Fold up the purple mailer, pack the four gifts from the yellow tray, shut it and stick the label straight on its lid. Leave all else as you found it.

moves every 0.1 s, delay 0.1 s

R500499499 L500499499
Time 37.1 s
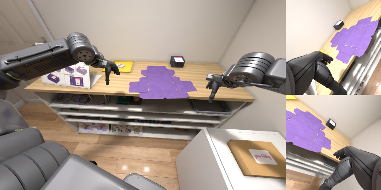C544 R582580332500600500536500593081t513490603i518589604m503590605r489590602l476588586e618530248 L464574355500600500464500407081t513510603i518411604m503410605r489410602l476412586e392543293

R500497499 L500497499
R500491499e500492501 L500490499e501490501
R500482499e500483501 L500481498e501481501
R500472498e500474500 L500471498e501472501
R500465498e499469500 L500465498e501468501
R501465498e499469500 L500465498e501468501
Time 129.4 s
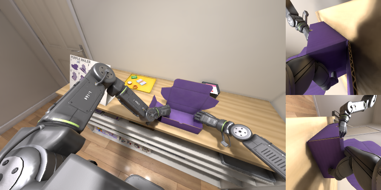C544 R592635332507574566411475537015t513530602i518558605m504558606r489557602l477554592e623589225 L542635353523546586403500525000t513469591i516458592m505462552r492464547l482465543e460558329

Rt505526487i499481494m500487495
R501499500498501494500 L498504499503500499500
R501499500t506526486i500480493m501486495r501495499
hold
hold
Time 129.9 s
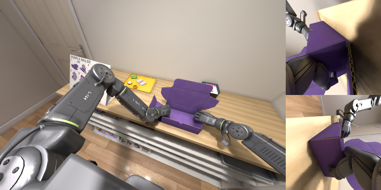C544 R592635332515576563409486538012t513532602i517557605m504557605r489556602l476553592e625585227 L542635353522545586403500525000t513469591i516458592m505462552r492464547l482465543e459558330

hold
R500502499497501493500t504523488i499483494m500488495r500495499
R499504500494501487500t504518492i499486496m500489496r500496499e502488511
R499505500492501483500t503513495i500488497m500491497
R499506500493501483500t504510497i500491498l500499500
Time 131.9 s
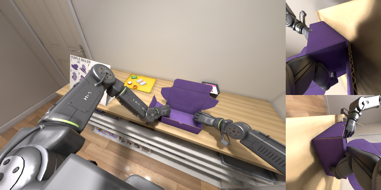C544 R592637332519577562408491539005t512534602i517552604m503552605r489553602l477553592e625582230 L542635353522546586403500525000t513469591i516458592m505462552r492464547l482465543e459558330

R502500499509501520500
R502500499508501517500i499488495r500494498l500494499
R501500500504501506500
R500500500499501495500
R499500501495501487500t508525486i499490496m500490495r500492497l498492498e510471514
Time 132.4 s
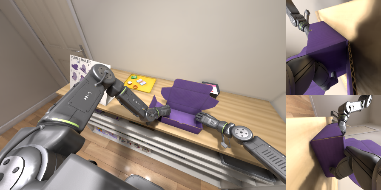C544 R593637332505574567412472538005t511534602i518550604m503552605r490555603l478558593e623590225 L542635353522546586403500525000t513469591i516458592m505462552r492464547l482465543e459558330

R498500501494501484500
R498500501495501487500
hold
hold
R500500500
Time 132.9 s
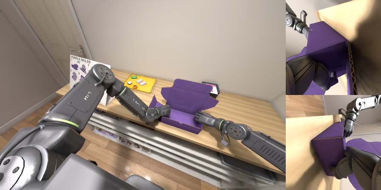C544 R593637332518577562409490539004t512534602i517550605m503552605r489553602l477554591e626580230 L542635353522546586403500525000t513469591i516458592m505462552r492464547l482465543e459558330

hold
hold
R500503500502501502500t507519491i500492497m501492497r501495498l499497500
R500506500502501504500t507515494i500494498m501493498
R500510500502501503500t507512496i500496499m501494498r501496499
R500514500t507510497i500498499m501495498
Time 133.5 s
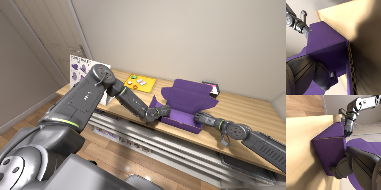C544 R593637332517576562409489539005t512534602i517551605m503552605r490553602l477555592e626580230 L542635353522545586403500525000t513469591i516458592m505462552r492464547l482465543e459558330

R500516500500500500500t507509497r500497499
R500518500t501509496i500495498r500499500l500497500
Rt501509497i500496499m500497499
Rt501508497i500497499
hold
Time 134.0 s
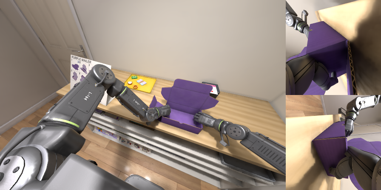C544 R593638333517577562409488540005t511533602i518550604m504551604r490554602l476555592e626581231 L542635354522545586403500525000t512469591i516458592m505462552r492464547l482465543e460559331

Rt503507497
Rt503507498
hold
R501512500t502505499i500498500m500498500l501498500
R501507500502499498500t501502500i500499500m500499500r500499500l500499500
R501501500501499498500t500499500i500501500m500501500r500501500l500501500
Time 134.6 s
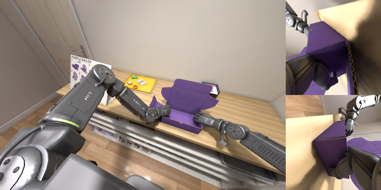C544 R593638333517577561409488540006t510532603i518550604m503552605r490554602l476555592e626581232 L542635354522545586403500524000t512469591i516458592m505462552r492464547l482465543e461559331

R500496500500499497500i500501500r500502500l500501500
R500492500499499498500t500498500i500502500m500502500r500502500l500502500
R499485499494498500500t500497500i500502500m500502500r500503500l500503500
R498478497487498503500t500496500i500503500m500504500r500504500l500503500
R496470495478498506500i500503499m500503499l500503500e502479515
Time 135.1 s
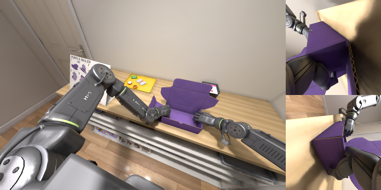C544 R593636332518580558409492540012t510530603i518554605m503555605r490557602l476558592e626579231 L542635353522545586403500525000t513469591i516458592m505462552r492464547l482465543e459558330

R496466493470498508500r500501500
R498463490465497509500
R501464486462496509500t500499500i500499500
R505473488465497510500t501497501i500500501l500502499
R508484491470498510500
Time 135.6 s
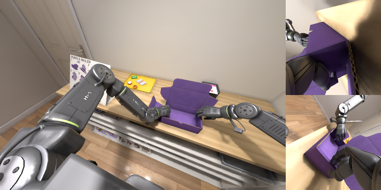C544 R592624327508597522408498539018t510527603i518557604m503558604r490559602l476560592e626571238 L542635353522545586403500525000t513469591i516458592m505462552r492464547l482465543e459558330

R506497496480499507500t501497501m500500501
R503506498488499504500t501497501i500501501
R501511499t501496501l500499500
R501513499i500502500
R501514499
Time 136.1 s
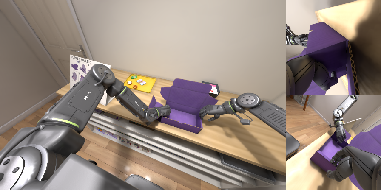C544 R594624325500600500407500538022t512522604i518556605m503558605r490559602l476562591e623570245 L542635353522545586403500525000t513469591i516458592m505462552r492464547l482465543e459558330

R501515499m500501500
R501515499i500503501m500503501
Ri500504502
Ri500505502m500504502
Rm500505502
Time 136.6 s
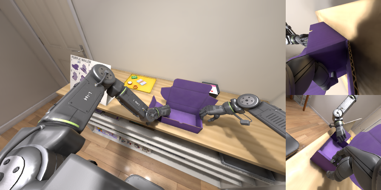C544 R595625325498600501407498538022t512521604i518556604m503556604r490559602l476561591e624571246 L542635354522545587403500525000t513469591i516458592m505462552r492464547l482465543e460559330

Ri500506502
R501514499499500498500i500506503m500506503
Ri500507503 Lt502484490i503514489
R501510499m500506503 Lt501494497i501505497
R501507499i500508503m500507503 L499503501t500501500i500499500e493508500
R501506499i500508502 L499501501t500502500e490509500
L498496501502500499500t500502500i500498501e486508500
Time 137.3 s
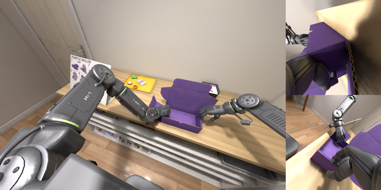C544 R595624325498600501407498538024t512521604i518557605m503558606r490559602l476561591e623571246 L542635354522545586403500525000t513470591i516457592m505462552r492464547l482465543e459559331

L497478499499500499500t500503500i500498501e477498500
Rm499505501 L495459497493499498500t500506500i499493500m500500502r500501501l500500501e466488500
Rm499504501e499499503 L492452494483498497500t500510500i498487499m500501505r500501504e458483497
L489457491473497496500t501510500i498487499m500502506r500501503l501502504e458479495
Rm499504500 L487465490467497495500t501504499m500501506r500501506l500501503e464474494
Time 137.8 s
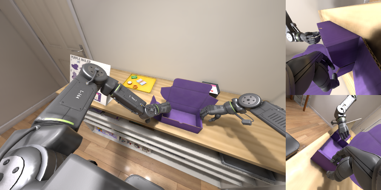C544 R595624324499600500407499538026t512521604i518559606m503559606r490559602l476561591e623571245 L540626352521550584403502523008t512476591i515450592m505463554r492465548l481465543e450557330

L486472490465497494500t501500500m500500505l501501505e472469493
L489479492471497495500e481473494
Ri500506500m500503501 L492485494479498496500r500500502l501501503
Rm500502501 Lm500500501l500500501
L498496498494499499500l500500501
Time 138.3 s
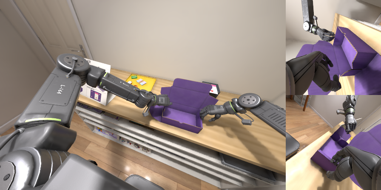C544 R595624324499600500407499538026t512521604i518559606m503560605r490559602l476561591e624570246 L536616348522577559403516516015t514480591i514441592m505464562r492466555l482467549e439547327

L499499499
Ri500505501m501502501
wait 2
Rm500502501
Ri499505501m500501501
L498500499
hold
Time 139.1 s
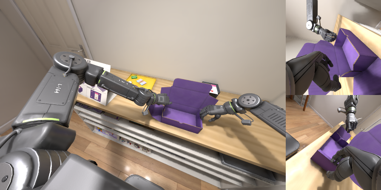C544 R595624324499600500407499538026t512521604i518559605m503559605r490559602l476561591e624570245 L535615348522580556403518514015t514480591i514441592m505464562r492466555l482467550e439546327

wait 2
Ri500504502
hold
Rm500502501
hold
Rm500501501 Lt501501503i500497504m500500503r500500501
Lt501508510i500489511m499499516r500503508l500501503
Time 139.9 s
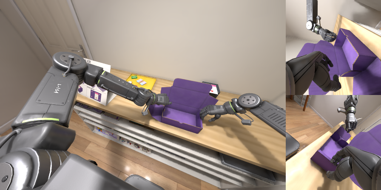C544 R595624324499600500407499538025t512521604i518558606m503559606r490559602l476561591e624570245 L535615347522580556403518514015t514480591i514441592m505464562r492466555l482467550e438546327

Ri500505501 Lt501520513i501478513m498483534r499492532l501502518
Lt501527509i503475507m498458538r497464545l498483537
Lt499522503i504484502m499450526r498449537l493454535
Ri500506500 Lt498512499m500468510r499453516l493449519
Rm500501500 Li502497499m500482500r500477501l495462499
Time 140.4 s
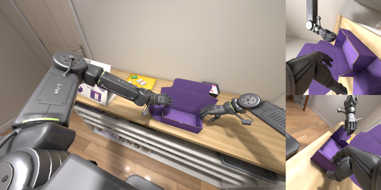C544 R595624324499600500407499538025t512521604i518558606m504559606r490559602l476561591e624570246 L535615347522580556403518514079t514508604i517413605m503421606r489429604l478440592e438546327

Lr500488498l500483494
Ll501493496
Li500499500m500498500
hold
Rm500502501
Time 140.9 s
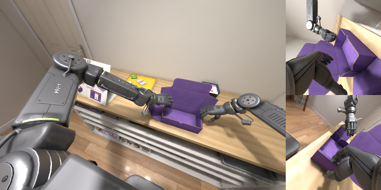C544 R595624324499600500407499538025t512521604i518559605m504558605r490559602l476561591e624570245 L535615347522580556403518514081t513510603i518410604m503410605r489410602l477415587e438546327

Ri500505502
R498503500500500500500 L489495505500502497500t500490501i500506501m500506500r500505500l500505503
R496498502501499502500 L471486516500505492500t500484501i500511501m500511500r500511500l500510505
R492495503 L454485527500508487500t500485501i500513501m500512500r500511500l500511504
R488494505 L441492534501509483500t500488500i500512500m500512500r500511500l500511502
R485495504m500500499 L437509535501510483500t500494500i500511500m500512500r500511500l500504501
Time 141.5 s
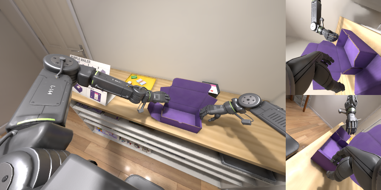C544 R594624325497600501407497537027t512521604i518561606m504560606r490559602l477561591e623570245 L529612351529579554404523518063t513497605i518421605m503420605r489420602l477424591e428548324

R486500503i500499499m500499499 L436527535502509484500t500495500i500501500m500501500r500507500
R489507502i500496499 L444535530502508487500t501483498i500507500m500503500r500506500l500501500
R494513502i500496499 L458532522502505490500t500499500i500503500m500503500
R497516501t501499500 L473521513t500491498i500508499m500506499
R499516500 Lt499507501i499500500m500503500
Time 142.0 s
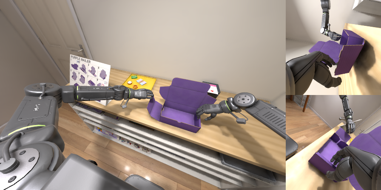C544 R590624326497600501407497537026t512521604i518560606m504559605r490559602l477561591e623571247 L510619362551570550414541529039t513482604i518433606m503429605r489431602l477430592e410569312

R500513498 Li500499500
hold
Lt500503500
R499501499
L500500499
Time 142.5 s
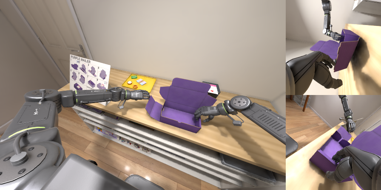C544 R590629326497600501407497537027t513520604i518559605m504559605r490559602l477561591e622573247 L506622364553568551415544530044t512489605i518433605m503432605r489432602l477430592e408573310

hold
L500500499
hold
hold
R501499498e500497501 L501499498
R501499497 Li500499500
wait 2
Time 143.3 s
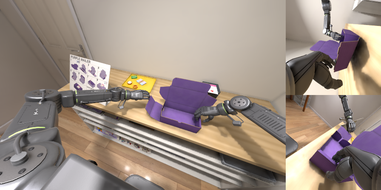C544 R590629326497600501407497537027t513520604i518559605m504559605r490559602l477561591e622573247 L506622364553568551415544530044t512489605i518433605m503432605r489432602l477430592e408573310

hold
R499500500t500502500i500497500m500498500r500498500l500497500 L503511498499500498500
R497500500t500505500i500494500m500495500r500495500l500494500 L506523498498501496500
R496500501r500495500 L508534498498501495500
R495499501t500504500i500494500m500495500r500495500l500495500 L510535497498501494500
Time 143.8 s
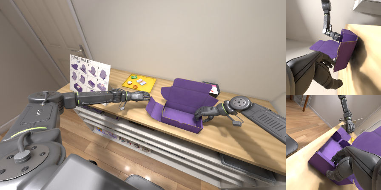C544 R590629326497600501407497537020t513523604i518555606m504556605r490556602l476557591e622573247 L507626364554568550416546530044t512489605i518432605m503432605r489432602l477430592e409575310

R496499501t500499500i500494500m500495500r500495500l500495500 L517517494497500492500
Rt500499500i500494500m500495500r500495500l500495500 L524496490496500489500
Ri500494500m500495500r500495500l500495500 L530481487496500487500
Ri500494500m500495500r500494500l500495500 L532477486496500486500
Ri500494500m500495500r500494500l500495500 L534481486496500486500
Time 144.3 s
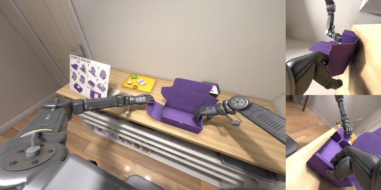C544 R588629326497600501407497537013t513522605i518547606m504549605r489548602l476550592e622573248 L515629361563562546423557528045t512489605i518432605m503432605r489432602l477430592e413585309

Rm500495500r500495500l501495500 L535485486495500487500
Rt500503500m500499500 L537490485496500489500
Rt501517495i499492497m500497498r500495500l500494500 L537494485497500492500
Rt503531488i498487494m500495496 L537499484
Rt505538481i498482490m500492495r501494497l500497500 L536504485
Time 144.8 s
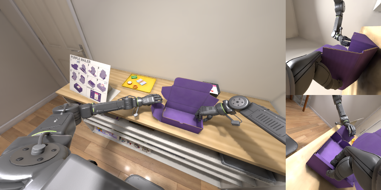C544 R588629326497600501407497537006t513523605i518541605m504543604r489542603l476542592e622573248 L529624356572555543432569524046t512490604i518432605m503432605r489432602l477430592e420593309

Ri498484491m500494497r502493496l501498499 L532509486
Rm501497499r501495497 L529515488501500502500t508492501
R498501502500500501500r501496498 L525516491505500513500t513490501
L522517492509501525500t516485502i500506500m500503499r500505500l500505500
Rt503537481i499485492 L520517494512501534500t519471500i500514498m500507498r500506500l500501500
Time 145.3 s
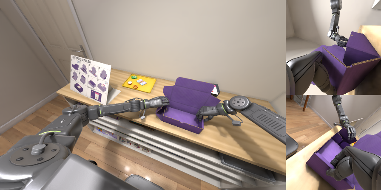C544 R590629327498600501407497537004t514523605i517539604m504540603r490540602l477540591e622573249 L539626353567559546427564525053t492497600i518431605m503432605r489432602l477429592e427597312

L518519495513502538500t522458495i499520496m500510498l500502500
L514520498513502539500l500503500
L510522499512502537500t525459496m500505499r500502500
R497501504 L506521501511502533500t526463498i500503500
L503520503508502527500t526468500i501499501m500500501r500502500
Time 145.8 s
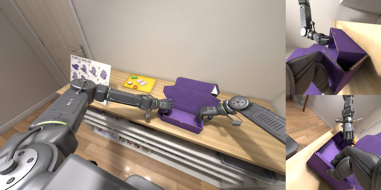C544 R590629327497600501407497537004t514524604i517540604m504540603r490540602l477540591e622573250 L544630352532574559406516531037t485495598i517449602m503443603r490438603l477429591e439572327

L502517504504502518500t527473503i501497502m500498501
L501514504501503510500t527477503i500496501m500497501
L501511503t526480504i500496501
Lt524482504i500496501m500497501r500502499
Lt522483504i500494501m500495501r500493500l500500501
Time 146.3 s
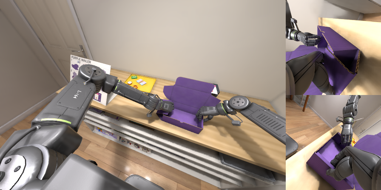C544 R589629327497600501407497537004t514524604i517540604m504540603r490540602l477540591e622573249 L543632352517574565405493532042t490496600i517444604m503440604r490440602l477431591e451559330

Lt522482503r500493500
Lt522479503i500499500m500498500r500494500
Lt522470500i500505499m500502499r500500499
Lt522461496i500510497m500505498r500502499
Ri499486493l501499500 Lt522460496i500509498
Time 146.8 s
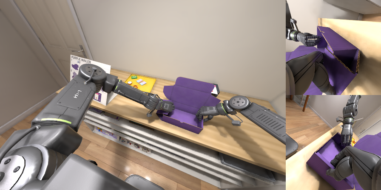C544 R589629327497600501407497537004t514523604i517540604m504540603r490540602l477540591e622573249 L543633352517575564406493532044t491497600i517443604m503438604r490435602l477430592e451558330

Lt522465497m500505499r500503500
Rt502537482 Lt521470498i500501500m500503500
Lt521477501i500497501m500500501l501500500
Lt521481502i500495501
R498501502 L501504499497502496500t521486503i500494502m500497501
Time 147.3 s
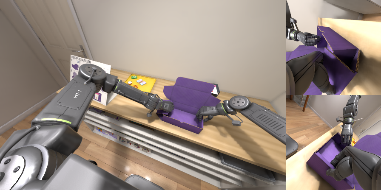C544 R589629327497600501407497537004t513523604i517540605m504540603r490540602l477540591e622573249 L543633352516575564406493532038t491495600i517446603m503442604r490438601l477429592e451558330

R501501500501503501500 L499494499494506490500t521488503i500495501m500497501l500499500
R504500497501504501500l501499499 L498484499490508481500t521489504i500496501
R506500495500506500500t503537481 L496475501486507471500t520489503
R506499494500505500500t503536482i499485492 L493470503484505463500t517488502
R505499494 L488469506483503460500t514487501i500496500m500495500r500495500
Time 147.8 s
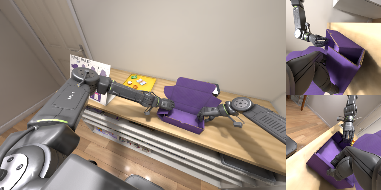C544 R591629325497600501409497540004t512524604i517541605m504541603r490541603l477541592e622573246 L543627351534576556408514538044t501496603i517440605m503439605r490438602l477428592e444561328

Rl502497499 L481473512484501461500t510490501i500499500m500499500r500500501
L473481519488500468500t507494501m500501500r500500501
L468489522491499477500i500496500m500497500r500497500l500499500
L468498521495500486500i500498500m500499500r500498500
Rt502533483i498482491m500494497 L473503517t501502500i500495500m500495500r500496500l500503500
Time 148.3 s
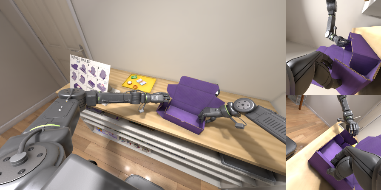C544 R592629324497600501409496542004t514526604i518543606m504542604r490541603l478540591e623573244 L537619355565563542424556532038t512487604i517436605m503436605r490434602l477427592e427580320

L482504511
Lt500502500
hold
hold
hold
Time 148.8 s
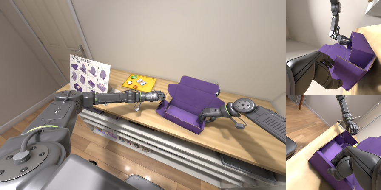C544 R592629324497600501409496542004t514526604i518543606m505542604r490541602l478540591e623573244 L532620359568561541427560532044t513489604i517433605m503433605r490432602l477431592e423581317

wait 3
L499499499
hold
hold
Rt500521492i499488495m500496498r501497498l500499500
Rt500504499i500498499m500499499r500499500l500499500
Rt500499500i500501500m500501500r500501500l500501500
Rt500499500i500502500m500502500r500502500l500502500
Rt499499499i500502500m500503500r500503500l501502500
Rt499499499i500503499m500503500r500503500l500503500
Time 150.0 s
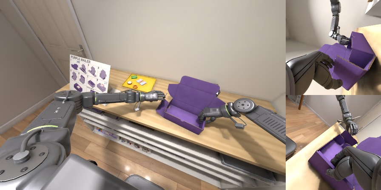C544 R592629324497600501410496542008t514524604i518545606m505544604r490542602l478540591e623573244 L532620359568561541427560532044t513489604i517433605m503433605r490432602l477431592e423581317

Rt499495500i499511500m500509501r500507500l499510500
Rt499493500i499513500m500512501r500516500l499519501
Rt499495500m499511501r500514500l499516500
Rt499500501i500505500
Rl500503499
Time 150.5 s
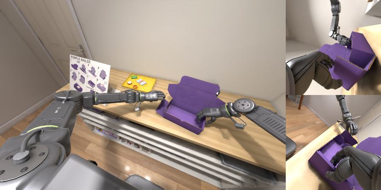C544 R592629324497600501410496542026t513518604i517557606m505556605r490556603l477557592e623573244 L532620359568561541427560532044t513489604i517433605m503433605r490432602l477431592e423581317

Rt500502500
R499499499l500501500
R499498499
R499497499
R500494499
R499488500500501500500 L498499503499502499500
